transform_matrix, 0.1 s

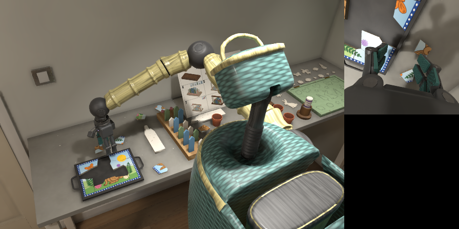R 672 255 65, 0 0 -100, 99 12 0, 75. Base. Camera -345 460 1057, 68 -37 -63, -49 -87 -1
matrix: -0.119 0.993 0.002 0.672 0.993 0.119 0.003 0.255 0.003 0.002 -1.000 0.065; gripper: 0.075
base: 0.000 0.000 0.000

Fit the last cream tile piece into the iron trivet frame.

matrix: 0.236 0.972 0.001 0.702 0.972 -0.236 -0.006 0.218 -0.006 0.002 -1.000 0.065
